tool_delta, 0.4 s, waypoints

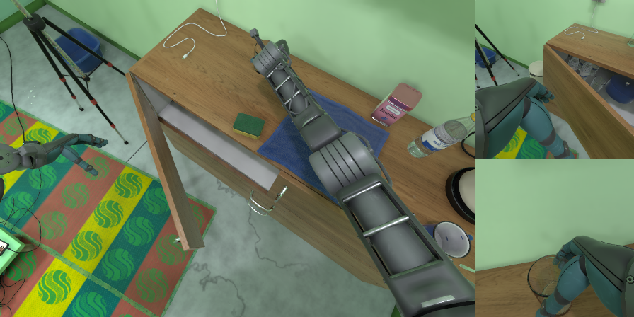R 104 593 639, -35 76 55, 85 0 53, 81, tips 15 -10 124, 21 86 126, 4 85 125, -12 82 122. L -432 624 249, 59 80 -13, 13 -25 -96, 96, tips 15 12 123, 21 -106 124, 4 -106 125, -13 -107 122. Base. Camera 962, 0 93 36, 100 0 0

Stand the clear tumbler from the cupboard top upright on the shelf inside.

R506500493501500499474t502548501i499474496m500485497r500493499 L500500500 B500500500
